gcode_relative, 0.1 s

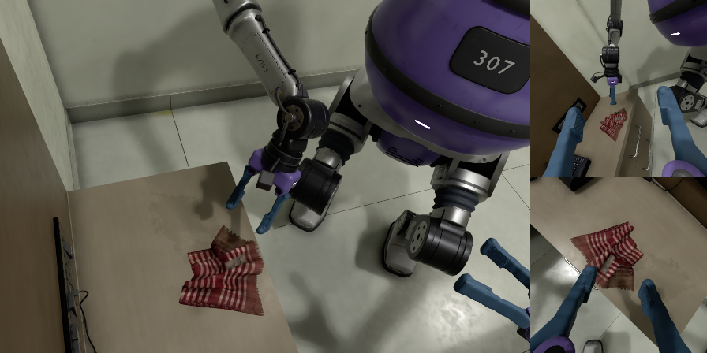R 413 -256 535, 50 -12 -86, -25 -97 0, 60. L 422 94 704, -34 -93 -12, -89 36 -28, 100. Camera 803 -149 1209, -58 -14 -80, -42 89 15

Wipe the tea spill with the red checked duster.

T1 G91 G1 X-5.3 Y0.1 Z5.7
